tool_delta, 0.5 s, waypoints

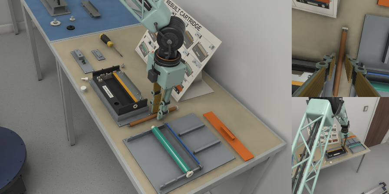R 117 794 824, 0 100 0, 52 1 -86, 28. Base. Camera 818, 6 66 75, 100 -8 0

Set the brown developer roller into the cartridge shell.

R500500504500501500484 B500500500
